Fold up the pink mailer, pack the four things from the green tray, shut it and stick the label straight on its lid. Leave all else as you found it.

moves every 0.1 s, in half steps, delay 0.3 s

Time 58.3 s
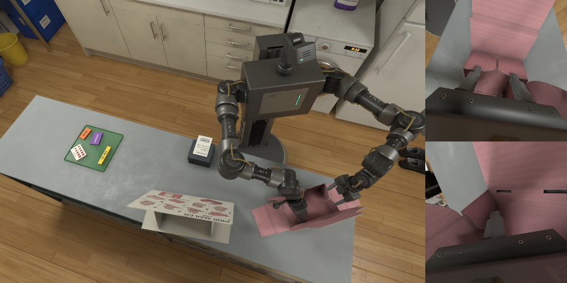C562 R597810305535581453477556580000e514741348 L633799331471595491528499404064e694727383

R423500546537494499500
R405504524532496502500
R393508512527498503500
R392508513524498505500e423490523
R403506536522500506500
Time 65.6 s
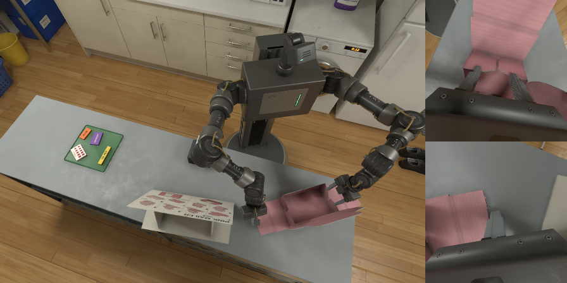C562 R541815303506592462404495473000e489722354 L633799331471595491527499404064e694727383

R518508503
hold
R511504498502500496500
R508494498505500488500
R510482497507500480500
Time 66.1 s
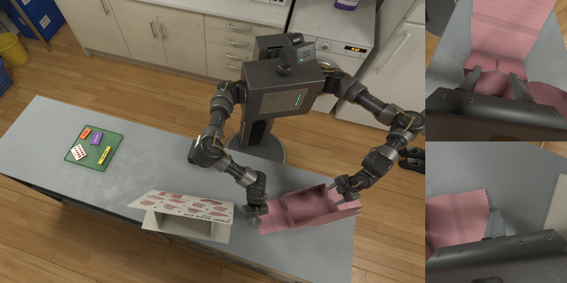C562 R543815304505592462404494473000e491722353 L633799331471595491527499404064e694727383

R512472497506500475500
R516468500508500470500
R524466502510498466500
R530468503509498464500
R538470505509498464500
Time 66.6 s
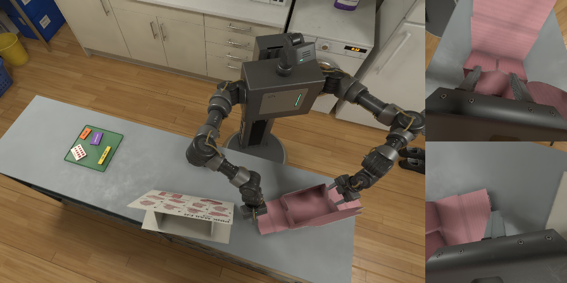C562 R543811304517592466404508474000e484723355 L633799331471595491527499404064e694727383

R549480508508500470500
R561496513506500478500e504512495
R562506514504500486510e517510490
R559498514504498491507
R556490511504498491526
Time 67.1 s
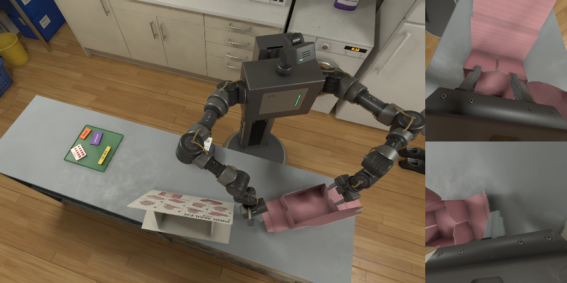C562 R551803306542586473410537476000e473726359 L633799331471595491527499404064e694727383

R546486510504500491500
R536484506503500489540
R535484507503500489500
R542486508505500488524
R556488511505498488500
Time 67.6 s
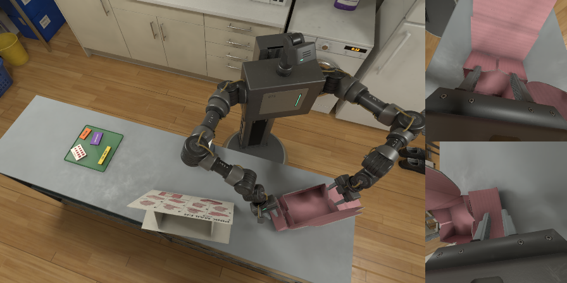C562 R564801310550583475414545477032e477727357 L633799331471595491527499404064e694727383

R562492514502498492497
R556500516500500500500
R550508517499500505491
R543512518499500510500e551480488
R534512515499500510500e548482490
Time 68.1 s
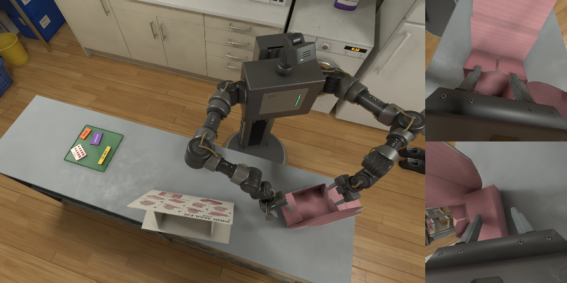C562 R576797313557579477418553477063e481728355 L633799331471595491527499404064e694727383

R518506508
R504504500499500503500
hold
hold
hold
